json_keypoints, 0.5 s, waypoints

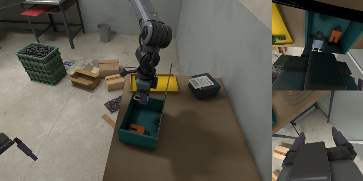R 327 -234 117, 71 3 -71, 1 -100 -3, 94. L 492 237 131, 0 0 -100, 32 -95 0, 35. Base. Camera 729 -185 651, -39 59 -70, 83 56 1
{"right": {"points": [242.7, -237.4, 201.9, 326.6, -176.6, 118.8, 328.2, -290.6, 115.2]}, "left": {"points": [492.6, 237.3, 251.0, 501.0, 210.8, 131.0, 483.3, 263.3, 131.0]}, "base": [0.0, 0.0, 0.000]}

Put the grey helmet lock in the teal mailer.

{"right": {"points": [242.9, -237.6, 202.0, 326.8, -176.8, 118.9, 328.4, -290.7, 115.3]}, "left": {"points": [492.6, 237.8, 201.3, 495.3, 228.1, 81.3, 489.0, 247.1, 81.3]}}
